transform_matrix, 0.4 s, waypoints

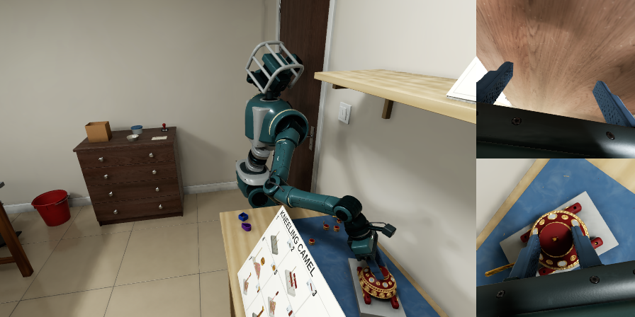R 111 -805 113, 40 -36 -84, -67 -74 0, 43. L 214 456 408, 82 16 -55, 17 -98 -3, 110. Base. Camera -394 -1270 733, 17 89 -41, 98 -20 -3
right matrix: 0.620 -0.674 0.403 0.111 -0.568 -0.739 -0.362 -0.805 0.541 -0.004 -0.841 0.113; gripper: 0.043
left matrix: 0.545 0.172 0.820 0.214 0.074 -0.985 0.157 0.456 0.835 -0.025 -0.550 0.408; gripper: 0.110
base: 0.000 0.000 0.000

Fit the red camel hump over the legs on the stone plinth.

right matrix: 0.620 -0.674 0.403 0.110 -0.568 -0.739 -0.362 -0.805 0.541 -0.004 -0.841 0.111; gripper: 0.054
left matrix: 0.545 0.172 0.820 0.214 0.074 -0.985 0.157 0.455 0.835 -0.025 -0.550 0.408
